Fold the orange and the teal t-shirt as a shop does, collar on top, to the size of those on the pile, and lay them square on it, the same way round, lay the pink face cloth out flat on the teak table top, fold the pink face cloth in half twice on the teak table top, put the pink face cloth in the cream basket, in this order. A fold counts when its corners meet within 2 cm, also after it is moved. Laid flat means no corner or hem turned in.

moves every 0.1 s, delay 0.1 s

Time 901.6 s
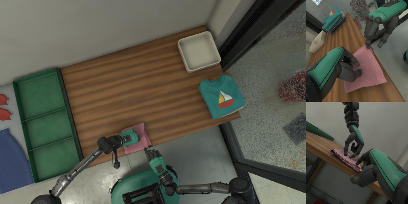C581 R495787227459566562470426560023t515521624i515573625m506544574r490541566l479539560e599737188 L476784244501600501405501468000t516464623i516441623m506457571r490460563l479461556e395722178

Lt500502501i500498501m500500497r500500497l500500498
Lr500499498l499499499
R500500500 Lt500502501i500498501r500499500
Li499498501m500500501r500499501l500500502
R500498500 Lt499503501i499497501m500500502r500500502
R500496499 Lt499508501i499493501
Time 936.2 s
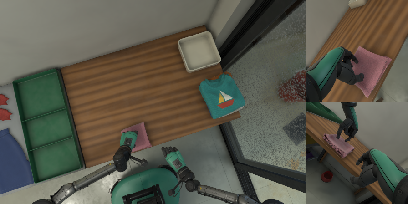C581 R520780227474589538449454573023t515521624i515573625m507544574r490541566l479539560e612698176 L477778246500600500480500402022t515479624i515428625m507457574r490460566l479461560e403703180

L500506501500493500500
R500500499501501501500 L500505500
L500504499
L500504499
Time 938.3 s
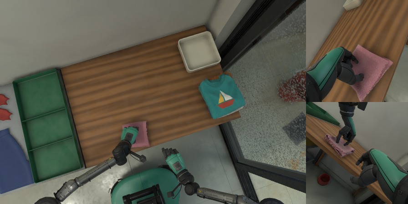C581 R520780226473586542454450573023t515521624i515573625m507544574r490541566l479539560e611700177 L478783252500600501468500405022t515479624i515428625m507457574r490460566l479461560e405704181

L500500507501511500500
L500500506501512500500
L501500505500512499500
L502499503500513500500
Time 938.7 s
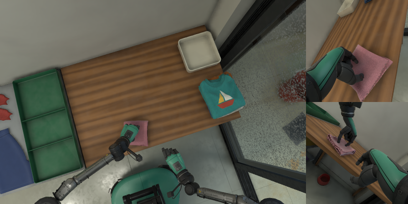C581 R520780226473586542454450573023t515521624i515573625m507544574r490541566l479539560e611700177 L478783254500600501453501412022t515479624i515428625m507457574r490460566l479461560e406704181

L502500502500514500500e503496502
L503500501500516500500
L503500501500517499500
L503500502501518499500i501499501
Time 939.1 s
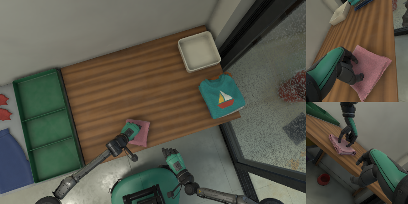C581 R520780226473586542454450573023t515521624i515573625m507544574r490541566l479539560e611700177 L479783255500600500436500423022t515479624i515427625m507457574r490460566l479461560e407703182

L503500502501518500500
L504500501501519500500
L504500500500519500500
L504500500500519500500
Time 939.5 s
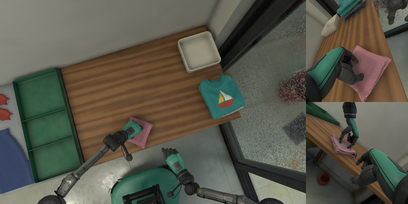C581 R519780226473586542453450573023t515521624i515573625m507544574r490541566l479539560e611700177 L480783255500600501419501441022t515479624i516427626m507457574r490460566l479461560e408708181

L504500501501519500500
L504500500501519500500i499501499
L503500500500518500500e515506504
L504500499500516500500
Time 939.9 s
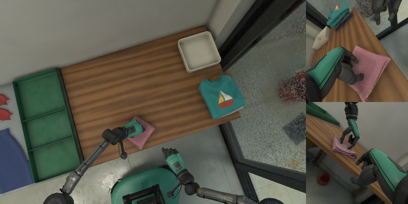C581 R519780226473586542453450573023t515521624i515573625m507544574r490541566l479539560e611700177 L482783255501600501407501464022t515479624i515427626m507457574r490460566l479461560e412714182

L504499497501515500500t500501500
L504500495501514500500
L505500494500513500500
L505500493500512500500
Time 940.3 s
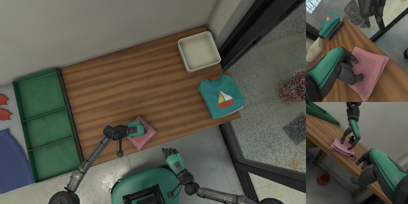C581 R520780227473586542453450573023t515521624i515573625m507544574r490541566l479539560e611700177 L483783254501600501401501484022t515480624i515428625m507457574r490460566l479461560e417715183

L505500492500512500500
L504500492500512500500t500499499
L504500492500511500500
L503500492500509500500
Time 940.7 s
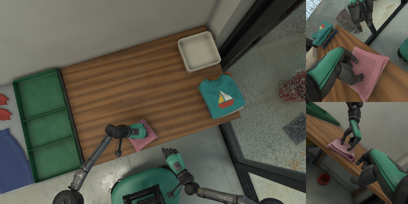C581 R520780226473586542454450573023t515521624i515573625m507544574r490541566l479539560e611700177 L485783251501600501400501501022t515479624i515428625m507457574r490460566l479461560e420716184

L504500492500506500500
L503500493t500498500i500503500l500500499
L502500493500501500500t501494500i501507499m500500497r500500497l500500498
L502500493500501500500l501500497
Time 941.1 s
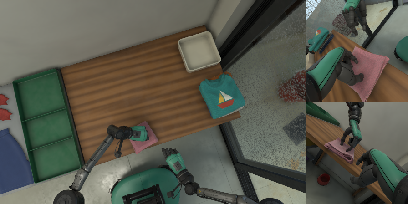C581 R520780227473586542454450573023t515521624i515573625m507544574r490541566l479539560e611700177 L487783248501600501400501508021t515478624i515429625m507457574r490460566l478461559e421717184

L502500493i501505499m500500497r500500497
L502500494499501500500t500498500i500502500m500500497r500500497l501499497
L502500494m500500497
L502500494500501500500t499500500i500499500r500499498l500499499
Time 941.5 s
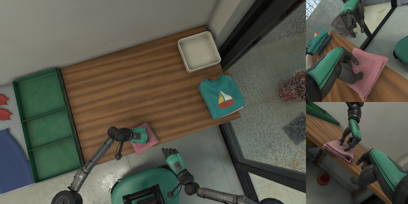C581 R519780226473586542453450573023t515521624i515573625m507544574r490541566l479539560e611700177 L487783245501600500400501510013t515474624i516434624m507457569r490460562l479460556e419717183

L502500495m500500501r500499500e496496500
L502499496r500500501l500500501
L501499498i500499501m500500502r500500502
Lt501500500m500500502l500501502
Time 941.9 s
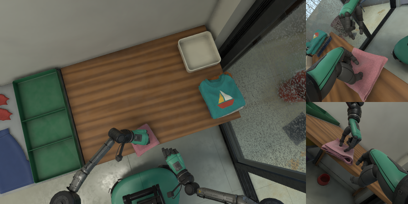C581 R519780226473586542453450573023t515521624i515573625m507544574r490541566l479539560e611700177 L488783244501600500401501510014t514474624i516433624m507457569r490459562l479460556e418716183

Lr500500502
Lm500500502
hold
L500500499i499500500l500500501
L501500497
L501500496
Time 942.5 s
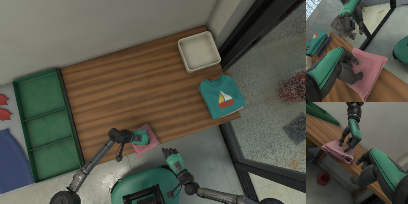C581 R520780226473586542454450573023t515521624i515573625m507544574r490541566l479539560e611700177 L488783243501600500401501510015t515474624i515433625m507457572r490459564l478461558e417716183

L501500496
Lr500500501
Lm499500501
L500500499
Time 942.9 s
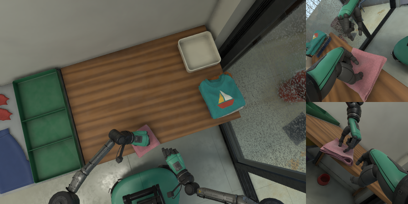C581 R519780226473586542454450573023t515521624i515573625m507544574r490541566l479539560e611700177 L489783242501600501401501510015t515474624i515433625m506457572r490459565l478461558e416716183

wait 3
Rt500496500i500504500 L500497500
Rt500493500i500507500 L500494500
L500491500
L500490500
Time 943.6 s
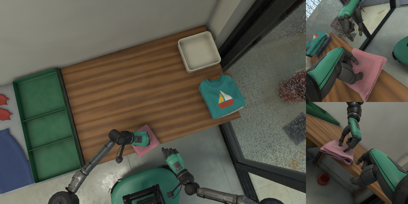C581 R520780227473586542454450573028t515517624i515577625m507544575r490541566l479539560e611700177 L489782242501600500401501510015t515474624i515433625m506457573r490459565l478461558e416716183

L499489500t500503501i500496500m500500502r500501501l501500501
L498490500t500505501i500495500
L498490500l500500501
L498490501t500502500
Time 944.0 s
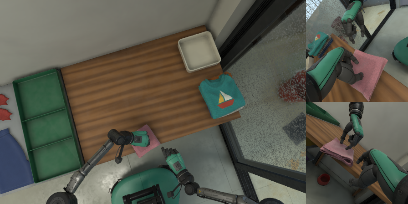C581 R520780226473586542454450573033t515514624i515580625m507544575r490541566l479539560e611700177 L488778242501600501401501510018t515477624i515430625m506457574r491460566l479461559e415714183

R499500499502500501500 L496490501500499499500
R497501498505500502500 L494491500500497498500
R493502496507501503500 L490492500500495497500
R488503494508501503500 L485493500500494496500
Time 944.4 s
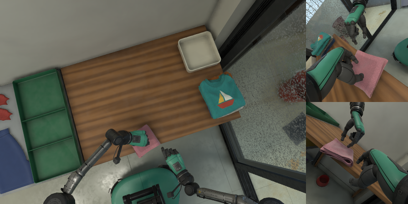C581 R519781226472585545454447571033t515514624i515580625m507544575r490541566l479539560e611701177 L487774242502600501400502508021t515479625i515428625m506457575r490460566l478461560e412713182

R484504492508501503500 L480493500500494496500
R481504491509501503500 L477493499500494496500e477498489
R478505490509501504500e487531510 L473493499500494496500e476497487
R477506489509501504500 L471494498500493496500e475499485
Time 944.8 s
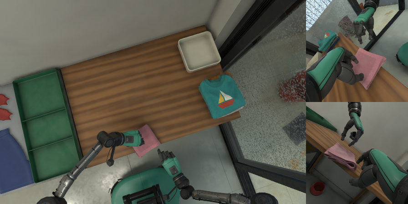C581 R513782224469578554458437565033t515514624i515580625m507544575r490541566l479539560e608711180 L480772242507600501400507500021t515479625i515428625m506457575r490460566l478461560e404713178

R477505490509500503500 L470494498499493496500e476501483
R478506490508501503500 L469496497499494496500e477501483
R480505491508501504500 L470496498500494496500
R483505492508501503500 L472497497500494496500
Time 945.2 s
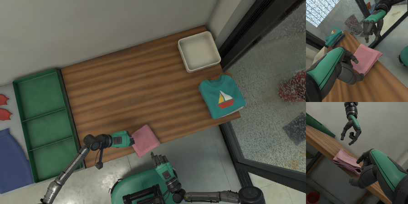C581 R504784221466569564462428557033t515514624i515580625m507544575r490541566l479539560e602723183 L468769242513599502401513491021t515479625i515428625m506457575r490460566l478461560e394712172

R487503495507501503500 L474497496501494495500
R490503498506501502500 L475498495502493494500
R491502501505500502500 L477498495503493493500
R491502503505500502500 L478498495504493493500
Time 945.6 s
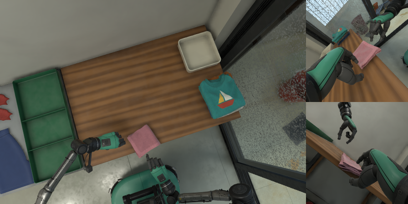C581 R498785219464561571466421550033t515514624i515580625m507544575r490541566l479539560e597732183 L457768240519598505404520483021t515479625i515428625m506457575r490460566l478461560e386714164

R491502505504501502500 L479498495504493494500
R491501506504501501500 L480499495504493494500e486503479
R492501507503501501500 L481500495503494494500e488502480
R494501507503500501500 L482499496503494495500
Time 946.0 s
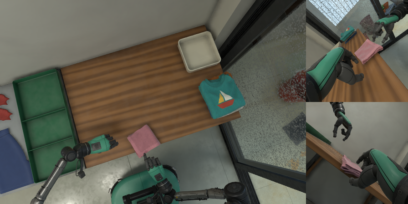C581 R494786221463555575468417546033t515514624i515580625m507544575r490541566l479539560e593737184 L449768239527595513408530475021t515479625i515428625m506457575r490460566l478461560e379716154

R494501507503500501500 L484499496502495495500
R495501507503500501500 L485500496503496496500
R496500506503501501500 L487500496502496496500
R497500505 L489500497502496497500
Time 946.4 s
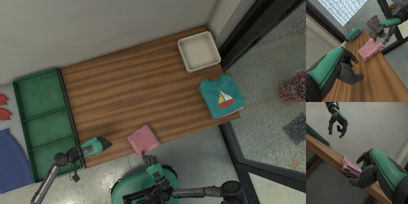C581 R492786224463552577469415542033t515514624i515580625m507544575r490541566l479539560e591739185 L443767237533593518412537470021t515479625i515428625m506457575r490460566l478461560e376718147

R498500503 L494499498
hold
L500500500
hold
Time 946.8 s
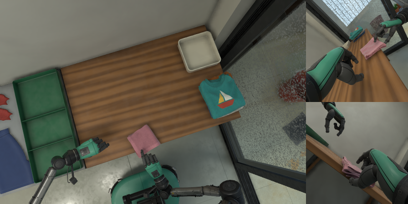C581 R491786225463550578470414541033t515514624i515580625m507544575r490541566l479539560e589740185 L440767236535591521414540467021t515479625i515428625m506457575r490460566l478461560e374718144

hold
R501501500501500501500t500495500i500505500
R502502499502500501500
R502503499502500502500
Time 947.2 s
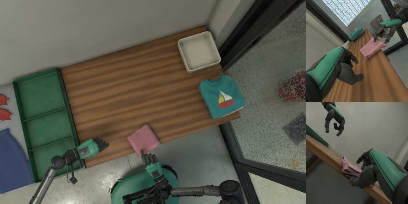C581 R491786225463550579470414541035t515513624i515581625m507544575r490541566l479539560e589740185 L440767237535591521414540467021t515479625i515428625m506457575r490460566l478461560e374718144

R502502499503500502500
R501502499503500502500
R501503499503500502500
R501502500503500502500
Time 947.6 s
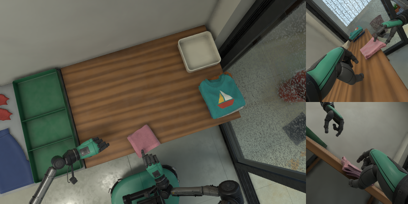C581 R492787225462546580472411537040t515509624i515585625m507544575r490541566l479539560e589741185 L440767237535591521414540467021t515479625i515428625m506457575r490460566l478461560e374718144

R500502502503500502500
R498501504502500502500
R496501506
R495500507501500501500
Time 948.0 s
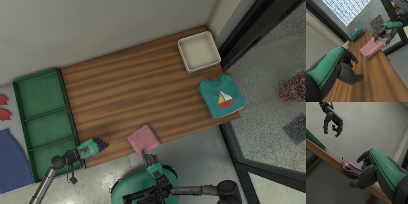C581 R492788226461542582475409534040t515509624i515585625m507544575r490541566l479539560e587743184 L440767237535591521414540467021t515479625i515428625m506457575r490460566l478461560e374718144

R496500506
R498500504
R499500501
hold
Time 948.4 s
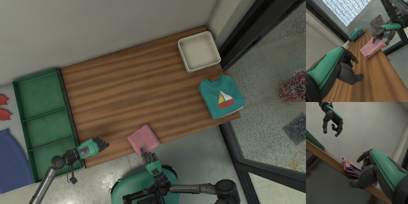C581 R490788228460541582476409533040t515509624i515585625m507544575r490541566l479539560e586743185 L440767237535591521414540467021t515479625i515428625m506457575r490460566l478461560e374718144

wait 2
Rt500507500i500493500
Rt500513500i500488500
R500500500t500513500i500487500
Rt500510500i500490500
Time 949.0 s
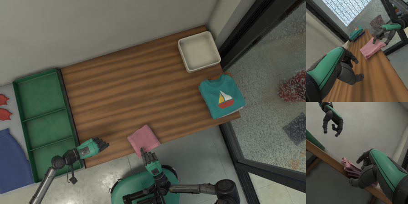C581 R490788228460541582476409533031t515515624i515579625m507544575r490541566l479539560e586743185 L440767237535591521414540467021t515479625i515428625m506457575r490460566l478461560e374718144

Rt500501500i500497500m500500499l500500499
R500500500t500498500m499500500l500500499
Rt500502500i500498500
Ri501497500m500500499r500500499
Rt501508499i501492499m500500497r500500497l500501498
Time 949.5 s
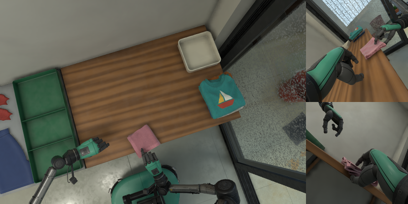C581 R490788228460541582476409533021t515522624i515571625m506544574r490541566l479539559e586743185 L440767237535591521414540467021t515479625i515428625m506457575r490460566l478461560e374718144

Rt501508498i501492498l501500497
R500500500t501507499i501493499m500500497r500500497l501500497
R500502500i500495499m500500497r500500497l501501498
R500503500t500503500m500500497r500500497l500500498
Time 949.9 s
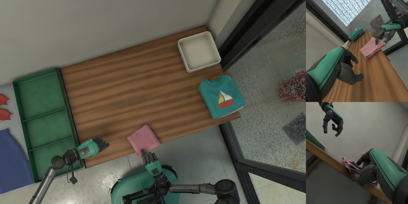C581 R490788228460541582476409533008t516530623i516563624m506544571r490540563l479539556e585743185 L440767237535591521414540467021t515479625i515428625m506457575r490460566l478461560e374718144

R500503500t500501500i500498500m500500497r500500497l500500498
R499501501t499500500i500499500m500500497l500500498
R499498501498500498500t500499500r499501499l500501499
R499496501497500497500t500498500i499500500m500500501r499501500l500501501
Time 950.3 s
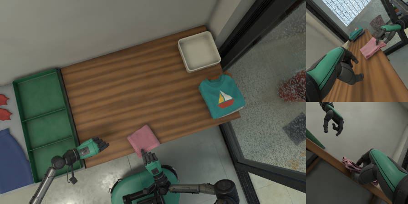C581 R490789228460541582476409533006t516532623i516563624m506544567r490540560l479540554e585744185 L440767237535591521414540467021t515479625i515428625m506457575r490460566l478461560e374718144

R500495501495500496500t500498501m500500502r500501502l500500502
R500495501494500495500m500500503l500499502
R500494501492500494500i500501501m500500503r500500503l500499502e508489505
R499495501492500495500m500500503l500499502
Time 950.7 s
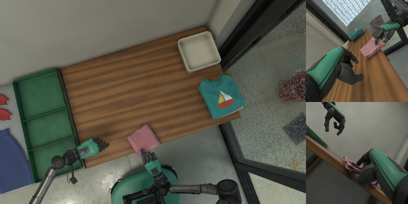C581 R490788228463548579471413539009t515529624i515563624m506544568r490541561l478540555e587741186 L440767237535591521414540467021t515479625i515428625m506457575r490460566l478461560e374718144

R500496501494500496500r500499502
R500498500496500497500i500498500m500500502l501500501
Rl501500501
Rr500500501
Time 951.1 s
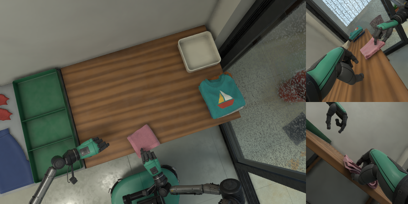C581 R490787228466557575466418546010t515529624i515564625m506543571r490540563l478539557e590738187 L440767237535591521414540467021t515479625i515428625m506457575r490460566l478461560e374718144

Rt500501500m500500501
hold
R500499500499500500500
R501497501494500496500
R502495501488500491500
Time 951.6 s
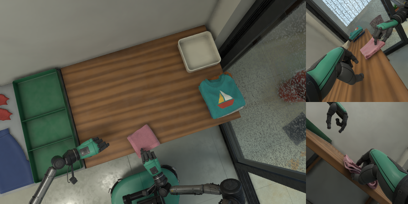C581 R490787228466558574465419547009t515530624i515563625m506543572r490540564l479539558e590738187 L440767237535591521414540467021t515479625i515428625m506457575r490460566l478461560e374718144

R501494501485500488500i500499500l500500501
R500494500485500488500
R499496500490500493500
Rt500501500i500499500
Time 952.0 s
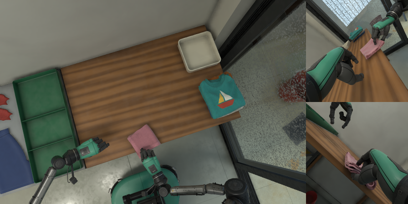C581 R490785228475574562455434560008t515530624i515563626m506543572r490540564l479539558e593733188 L440767237535591521414540467021t515479625i515428625m506457575r490460566l478461560e374718144

hold
hold
Rt500501500i500498500
R500499501497500497500t500505499i501494499l500500499
R499497502492500493500t500509497i501491497m500500497r500500497l500500497
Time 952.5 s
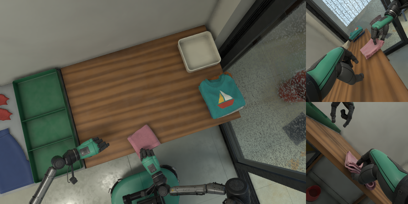C581 R490785228477577560454437563008t515530624i515562626m506543572r490540564l479539559e593733189 L440767237535591521414540467021t515479625i515428625m506457575r490460566l478461560e374718144

R498494504488500491500t500509497i501491497l501500497
R498494503486500490500m500500497r500500497
R498494503486500490500t500506499m500500497r500500497l501501498e495490514
R498496502488500491500m500500497l501501498
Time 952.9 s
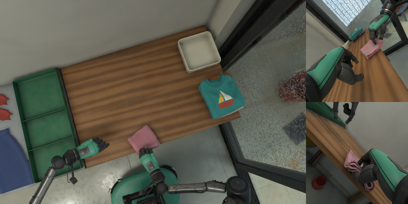C581 R490784229486586548448452570001t515535623i516558625m507543570r490540561l479539556e593730191 L440767237535591521414540467021t515479625i515428625m506457575r490460566l478461560e374718144

R498496502491500493500m500500497r500500497l500501498
R499498501493500495500m500500497r500501497l500500498
R499497501496500497500m500500497l500500498
Rl500501498
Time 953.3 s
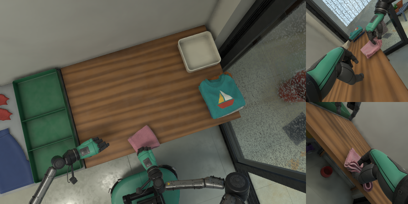C581 R490783229495593536444468576001t515535624i516558625m507544566r490541558l479540553e591728196 L440767237535591521414540467021t515479625i515428625m506457575r490460566l478461560e374718144

R500498500m500501498r499501499
hold
Rm500501499r499501499l500501499
R500500500r500501499
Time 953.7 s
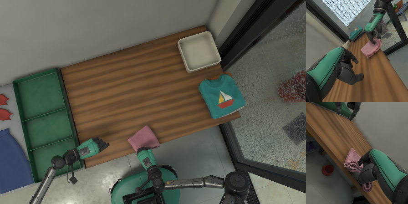C581 R490782229496594534443469576002t515535624i516558625m507545563r490542556l478542551e590728196 L440767237535591521414540467021t515479625i515428625m506457575r490460566l478461560e374718144

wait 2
R500497500499500500500
R501494501498500501500
R502492502498500501500
R502492502498500501500
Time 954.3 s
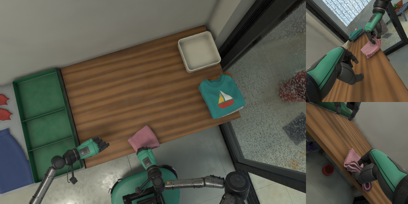C581 R490781229495594533443470577002t515535624i516558625m507545563r490543556l478542551e591727196 L440767237535591521414540467021t515479625i515428625m506457575r490460566l478461560e374718144

R501491502498500501500
R501490502498500501500
R501489503497500501500
R502488504497500501500
